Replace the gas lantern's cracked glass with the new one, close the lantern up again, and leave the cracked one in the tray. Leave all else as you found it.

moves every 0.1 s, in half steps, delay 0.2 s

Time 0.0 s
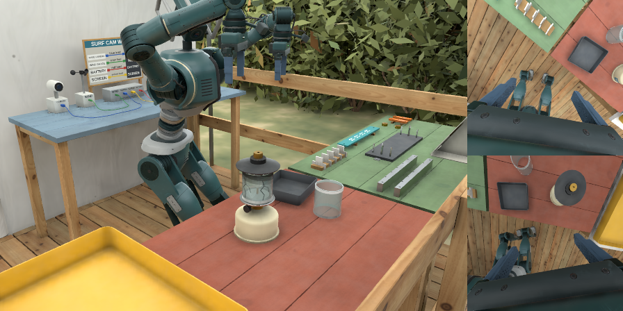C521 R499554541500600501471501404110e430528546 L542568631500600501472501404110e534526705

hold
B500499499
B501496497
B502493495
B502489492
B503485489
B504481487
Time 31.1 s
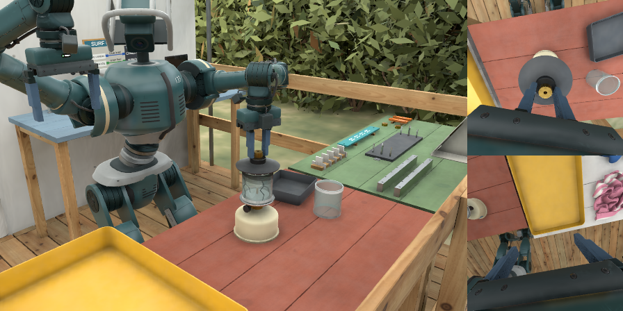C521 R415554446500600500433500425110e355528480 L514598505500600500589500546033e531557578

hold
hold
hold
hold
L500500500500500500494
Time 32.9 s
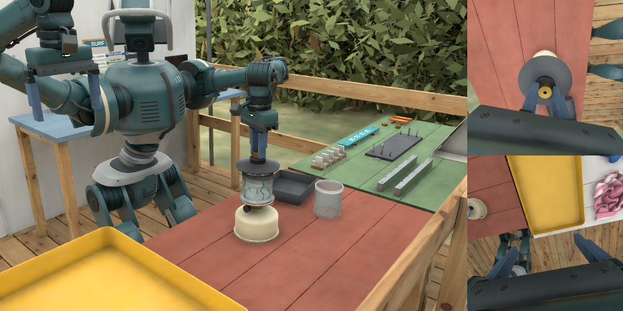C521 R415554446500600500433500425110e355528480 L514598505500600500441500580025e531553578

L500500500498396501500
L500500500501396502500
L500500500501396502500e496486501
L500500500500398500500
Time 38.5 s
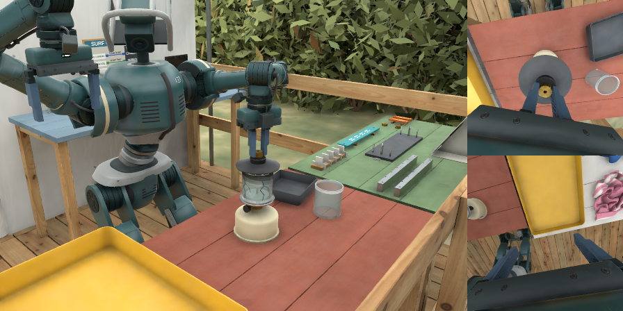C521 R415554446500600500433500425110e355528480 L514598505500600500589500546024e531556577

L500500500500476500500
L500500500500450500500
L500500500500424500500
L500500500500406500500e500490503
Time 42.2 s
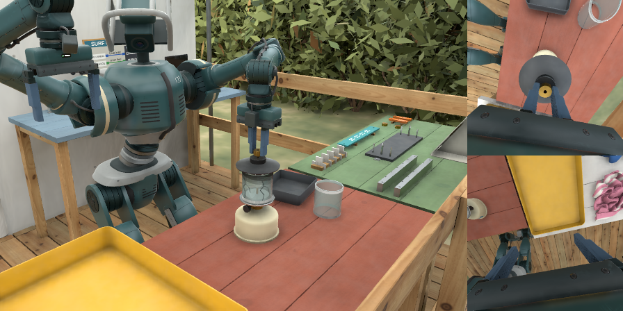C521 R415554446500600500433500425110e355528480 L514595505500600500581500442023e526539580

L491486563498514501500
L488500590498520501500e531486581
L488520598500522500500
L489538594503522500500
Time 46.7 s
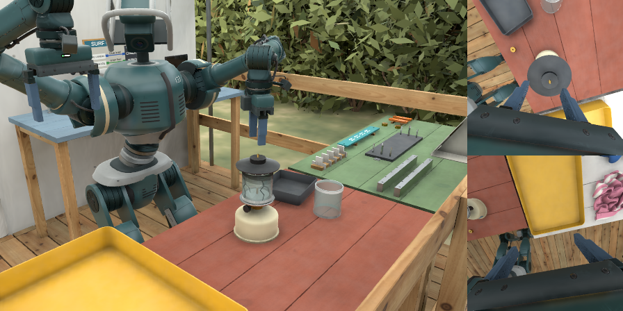C521 R415554446500600500433500425110e355528480 L514589507499600501526501403062e527538581

hold
hold
hold
hold
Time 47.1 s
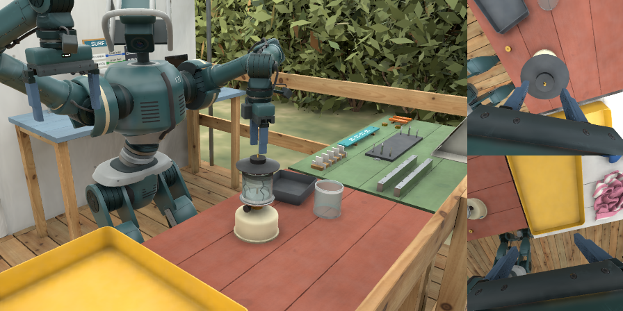C521 R415554446500600500433500425110e355528480 L514593505500600500526500403062e526540580

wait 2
L498520501500500500495
L500540503
L501542502
L502532499
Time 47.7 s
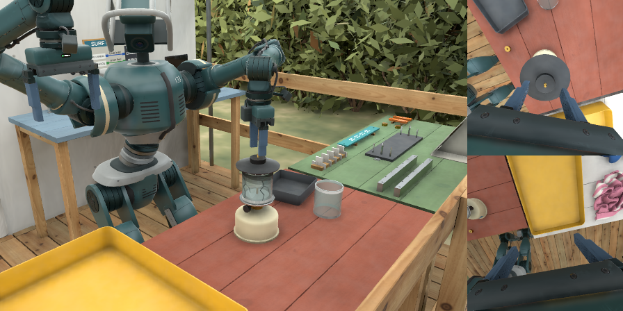C521 R415554446500600500433500425110e355528480 L514596506500600500526500403058e527540580

L500516500
hold
L500500500
hold
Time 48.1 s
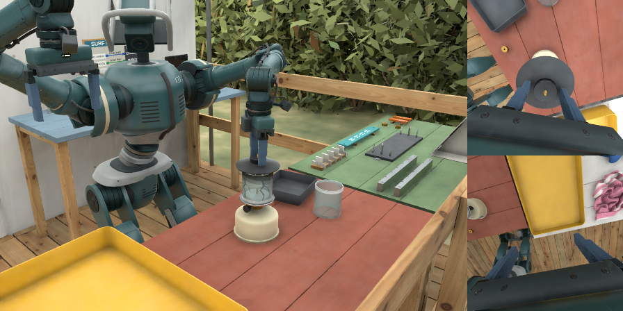C521 R415554446500600500433501425110e355528480 L514602506500600500526500403057e528544580

L500500500500500500479
hold
hold
hold
hold
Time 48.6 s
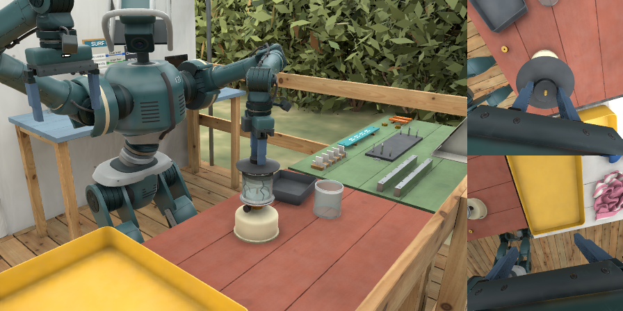C521 R415554446500600500433500425110e355528480 L514602506500600500526500403044e528544580

hold
L500496500500500500493
L500480500
L499460498
L499448498e489474502
L497442500e486470502
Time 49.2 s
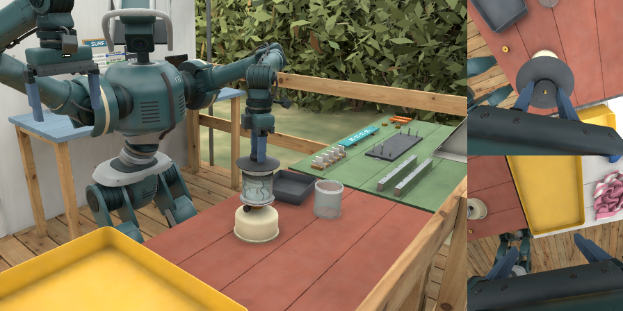C521 R415554446500600500433500425110e355528480 L514599506500600500526500403043e528543580

L486440496500502500500
L470446489
L445472482500502500500
L421502476500502500500
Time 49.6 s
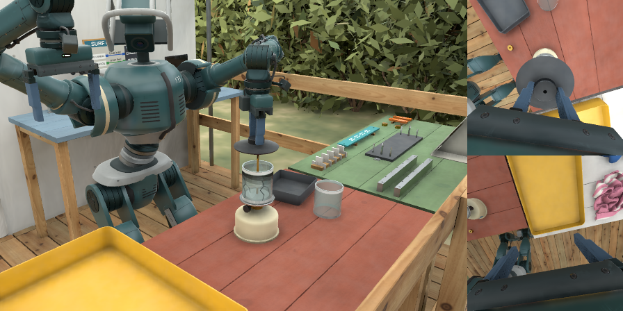C521 R415554446500600500433500425110e355528480 L512586505500600500525500403043e525537579

L413530473500502500500
L413550473500504500500e469508458
L419566475e470514460
L429576477500502500500
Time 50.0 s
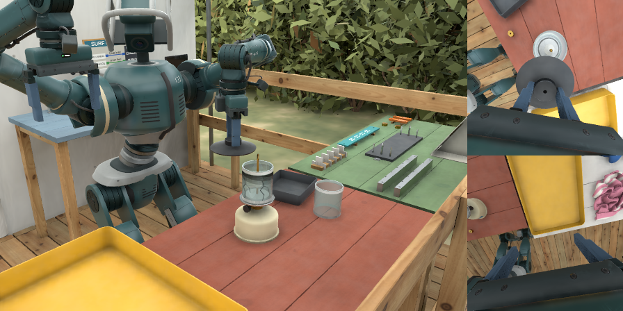C521 R415554446500600500433500425110e355528480 L495589500500600500524500403043e519536573

L438582480500504500500
L446588484
L453594485498502501500
L460598487e482546468
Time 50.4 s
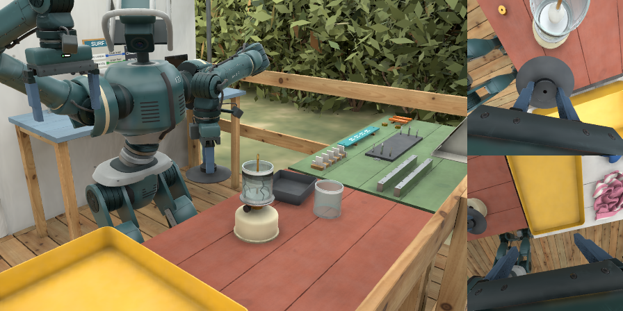C521 R415554446500600500433500425110e355528480 L478609495500600500521500402043e512544561

L468600491500504500500e479544470
L475602493e482550473
L482602495500502500500e486554478
L489598496500502500500e487554482
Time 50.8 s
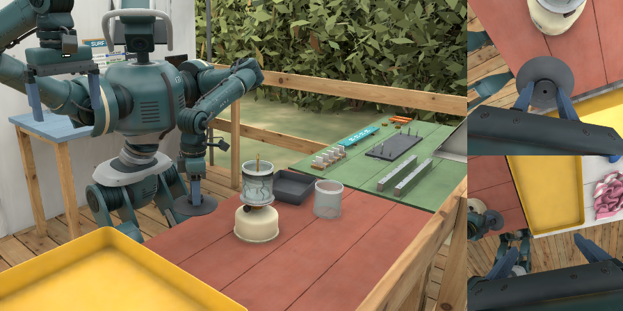C521 R415554446500600500433500425110e355528480 L471631492500600500519500402043e507555554

L495584497
L499564498497502500500
L500544500
L500528500
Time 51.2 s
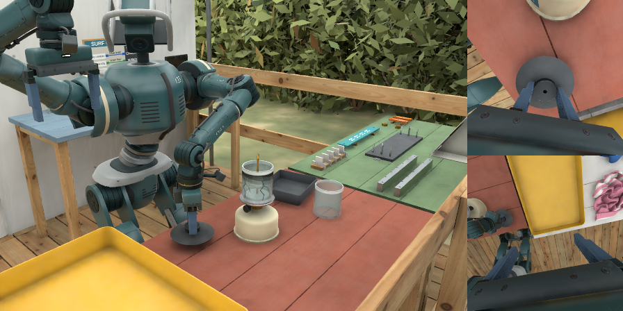C521 R415554446500600500433501425110e355528480 L469648492500600500518500402043e505564552

L500514500
hold
hold
hold
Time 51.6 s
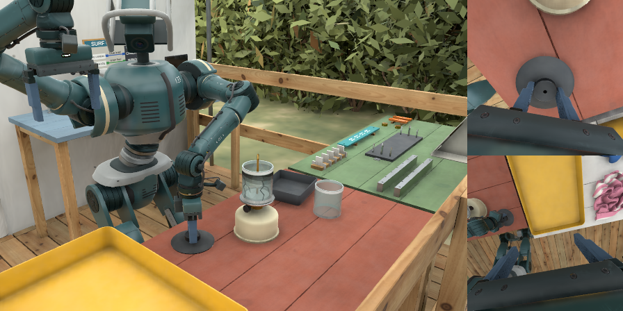C521 R415554446500600500433500425110e355528480 L469654492500600500518500402043e505568551

L500502500500500500540
L500498500500500500540
L500480500500500500540
L504456502500500500540
L519434507500498500540
L535418512500498500539
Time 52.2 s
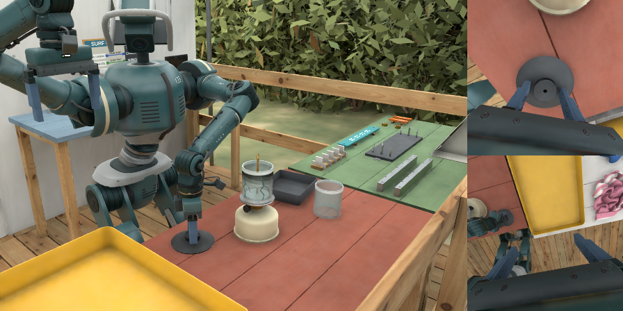C521 R415554446500600500433501425110e355528480 L469652492500600500518500402062e505567551

L549412516501498502500
L555414518501496502500
L558416518
L561416518502496499500
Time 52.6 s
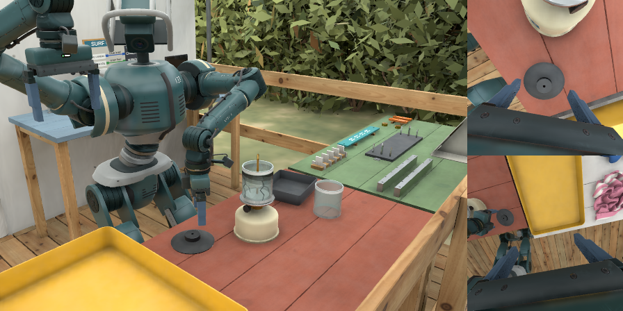C521 R415554446500600500433501425110e355528480 L476635494500600499519499402098e512558557

L565418520e527454543
L567420521500496500500
L567420521500496500500
L567424521
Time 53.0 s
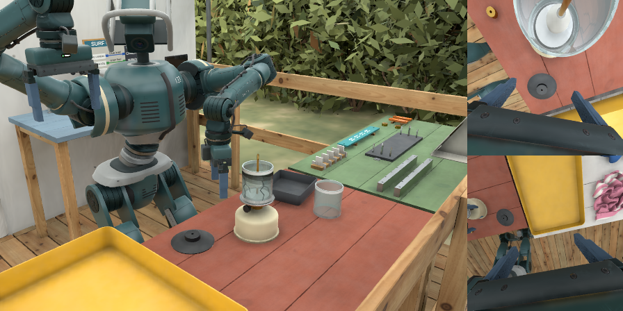C521 R415554446500600500433501425110e355528480 L490616498500600500522500402110e519548566

L568426520502496499500
L565430520
L555446518500498500500
L543466513500498500500e506486519
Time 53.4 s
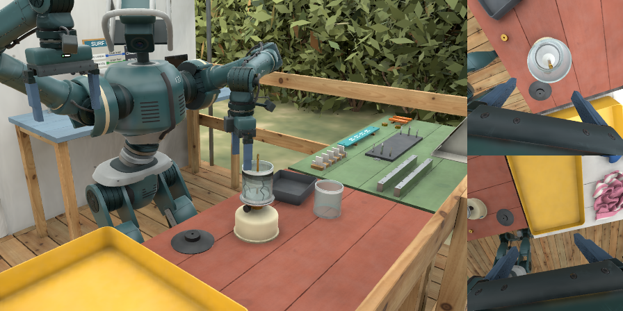C521 R415554446500600500433501425110e355528480 L505599503500600500524500403110e525542576

L524494506e502494509
L507516502e504504502
L500518500
hold
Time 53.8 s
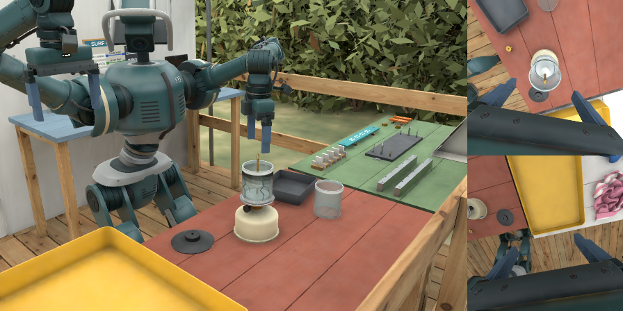C521 R415554447500600500433500425110e355528480 L514591505500600500526500403110e526539580

hold
hold
L500518500500500500495
L500538500
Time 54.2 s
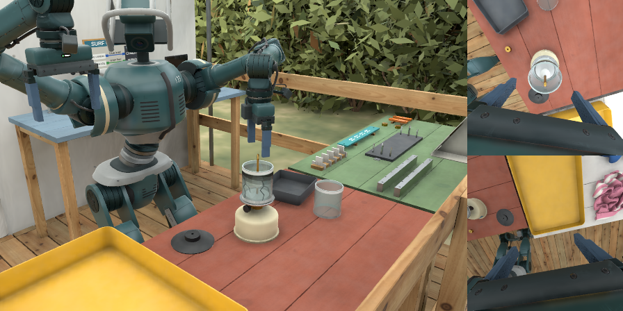C521 R415554446500600500433500425110e355528480 L514594505500600500526500403110e527540580

L500554500
L500562500
L502562499
L500558500e505520496
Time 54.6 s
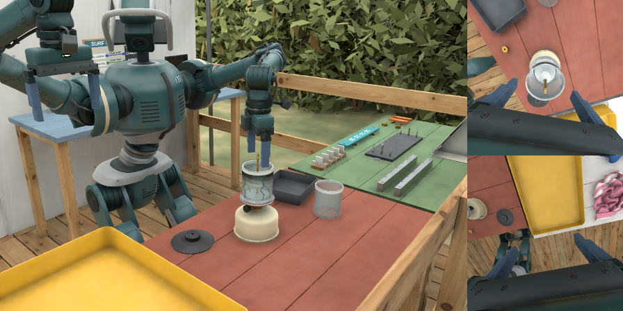C521 R415554446500600500433501425110e355528480 L514603505500600500526500403105e528543580

L501544502
L500526500
L500514500
hold
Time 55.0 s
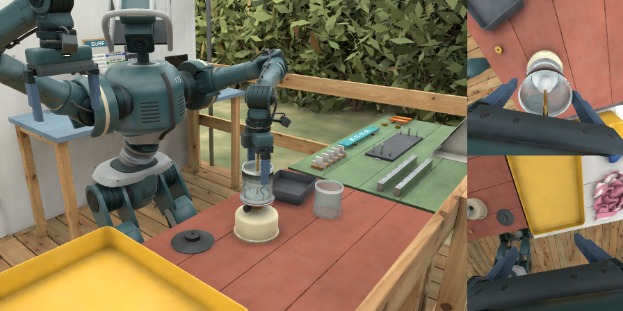C521 R415554446500600500433501425110e355528480 L514614505500600500526500403105e530549579

hold
hold
L500498500500500500496
hold
L500500500500500500496
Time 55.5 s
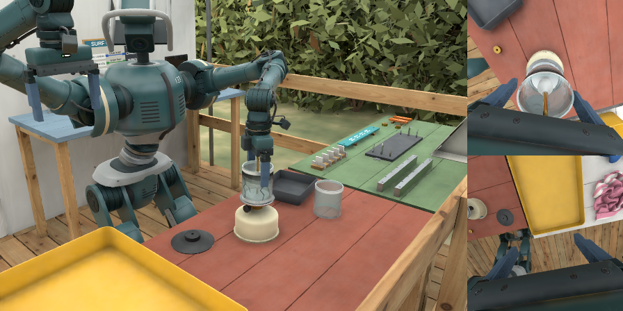C521 R415554446500600500433500425110e355528480 L514615506500600500526500403105e530549579

hold
L500500500500500500496
L500500500
L500500500500500500496
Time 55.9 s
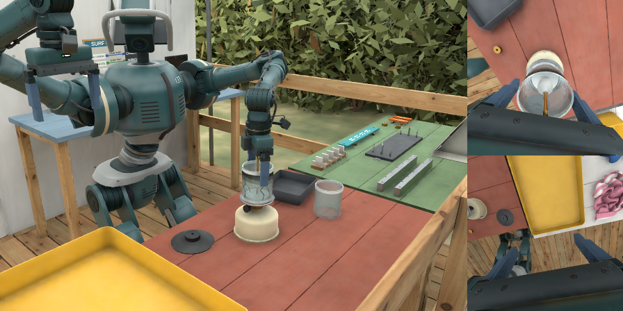C521 R415554446500600500433500425110e355528480 L514615506500600500526500403094e530549579

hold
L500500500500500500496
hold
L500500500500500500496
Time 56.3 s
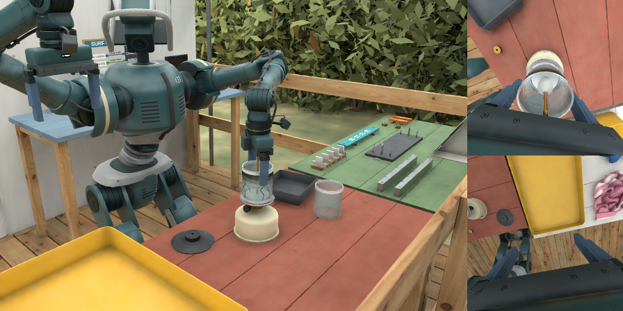C521 R415554446500600500433500425110e355528480 L514615505500600500526500403087e530549579

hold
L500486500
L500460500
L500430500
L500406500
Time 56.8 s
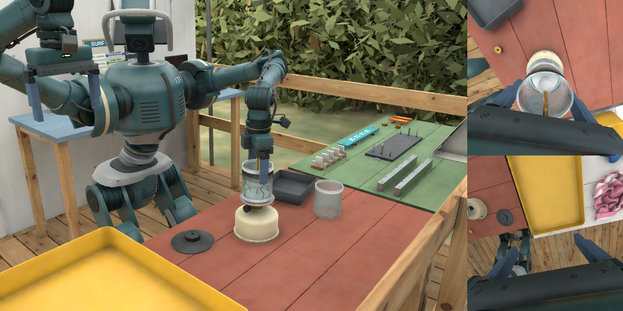C521 R415554446500600500433500425110e355528480 L514613506500600500526500403087e530548579

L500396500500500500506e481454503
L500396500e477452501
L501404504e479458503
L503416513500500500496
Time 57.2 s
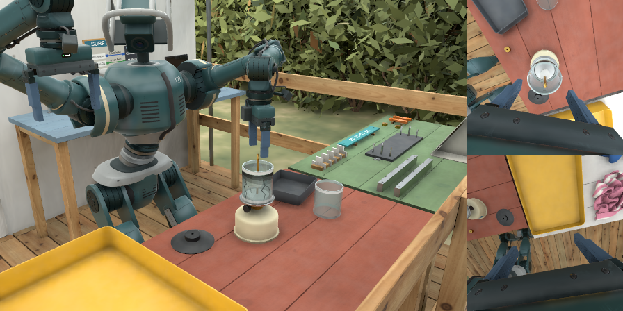C521 R415554446500600500433500425110e355528480 L514592505500600500526500403086e527541580

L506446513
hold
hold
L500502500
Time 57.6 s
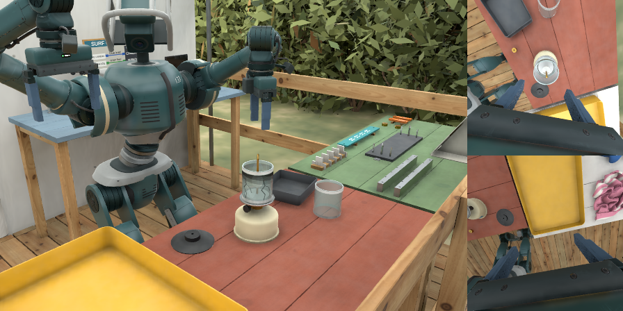C521 R415554447500600500433500425110e355528480 L515577508500600499526499403080e524533582

hold
L500502500500500500530
L499518496
L496542493
L496568493
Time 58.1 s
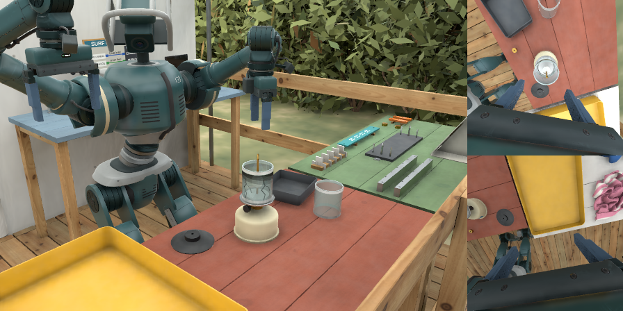C521 R415554446500600500433500425110e355528480 L515577507500600499526499403087e524534582

L498586491
L498596494e515536492
L499598498e513534494
L500586500500500500500
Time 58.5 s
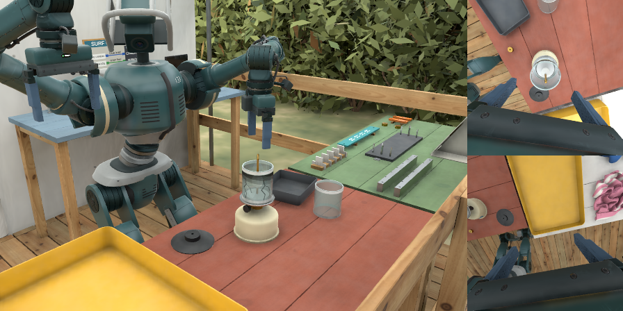C521 R415554446500600500433500425110e355528480 L515591506500600500526500403110e527539580

L500572500
L500552500
L500534500
L500516500
